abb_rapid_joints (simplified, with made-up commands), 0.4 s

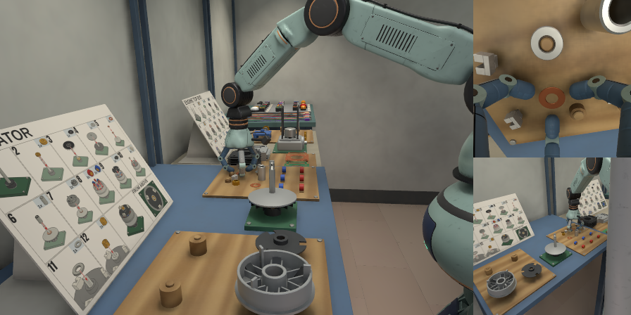R joints 9 51 72 1 50 -75, 598 -93 -1, 0 0 -100, 42 91 0, 43, tips 0 -30 133, 26 15 132, -25 15 132. Torso joints 287. Base. Camera 97 789 342, 48 -83 -27, -87 -49 -4
MoveAbsJ [8.6,50.8,71.9,1.5,50.2,-74.5], v10, fine, tool0;
g_MoveTo 43.2;
Set_thumb [0.0,-29.7,132.6];
Set_index [25.8,14.8,132.2];
Set_middle [-25.3,14.9,132.2];
Set_torso [287.2];
Set_base [0.0,0.0,0.0];

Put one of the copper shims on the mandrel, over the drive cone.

MoveAbsJ [8.6,50.9,72.0,1.5,50.1,-74.5], v10, fine, tool0;
g_MoveTo 33.5;
Set_thumb [0.0,-23.7,132.6];
Set_index [21.8,12.8,132.2];
Set_middle [-21.3,12.9,132.2];
